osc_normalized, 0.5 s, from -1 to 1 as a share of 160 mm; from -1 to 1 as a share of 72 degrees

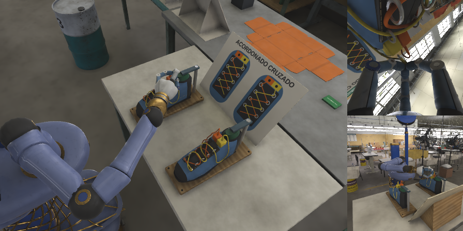R 650 12 204, 74 68 -4, -33 41 85, 1, tips 0 -10 132, 10 5 133, -4 2 133. Base. Camera 282 -612 856, 31 53 -79, 86 -51 0

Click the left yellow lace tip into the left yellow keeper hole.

[0.001, -0.002, -0.045, 0.000, 0.000, 0.000, 1.00, 0.000, 0.000, 0.000, 0.000, 0.000, 0.000, 0.000, 0.000, 0.000, 0.000, 0.000, 0.000]
